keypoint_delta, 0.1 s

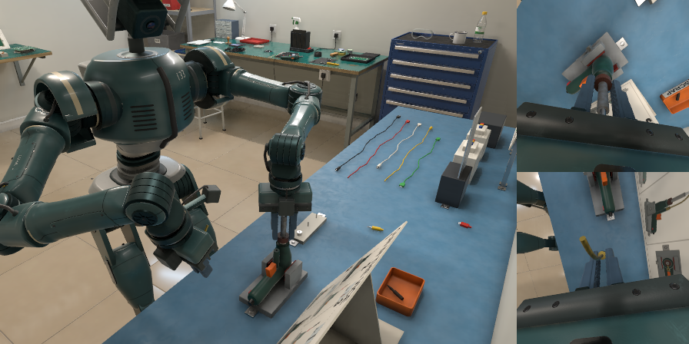R -102 485 541, 25 91 33, 81 -1 -59, 11. L 57 534 708, 0 100 0, 100 0 3, 26. Base. Camera 1477, 0 47 88, 100 0 0

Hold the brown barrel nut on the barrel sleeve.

R500500500509500494492500507 L500500500473500499526500501
